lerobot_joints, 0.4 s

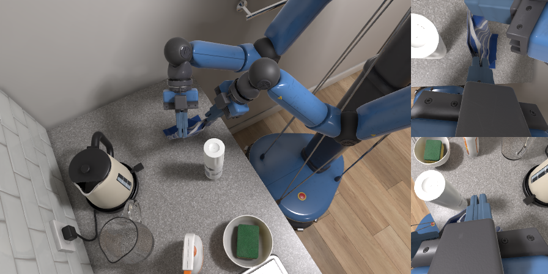R joints 5 24 98 42 -98 -57, 621 -116 234, 33 63 -70, 91 -41 5, 3. L joints -41 21 108 -9 -96 34, 521 -123 234, 51 -24 -83, -12 -97 20, 3. Torso joints 816. Camera 727 248 971, -19 -39 -90, -88 48 -2
{"right_j1.pos": 5.1, "right_j2.pos": 23.9, "right_j3.pos": 98.1, "right_j4.pos": 41.7, "right_j5.pos": -98.3, "right_j6.pos": -56.8, "right_grip.pos": 3, "left_j1.pos": -41.2, "left_j2.pos": 21.2, "left_j3.pos": 108.3, "left_j4.pos": -9.2, "left_j5.pos": -96.2, "left_j6.pos": 33.8, "left_grip.pos": 3, "t1.pos": 816.0}

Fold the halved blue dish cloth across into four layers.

{"right_j1.pos": 2.5, "right_j2.pos": 29.2, "right_j3.pos": 104.8, "right_j4.pos": 42.4, "right_j5.pos": -104.1, "right_j6.pos": -47.2, "right_grip.pos": 6, "left_j1.pos": -37.9, "left_j2.pos": 25.9, "left_j3.pos": 117.8, "left_j4.pos": -6.3, "left_j5.pos": -107.3, "left_j6.pos": 29.8, "left_grip.pos": 5, "t1.pos": 815.9}
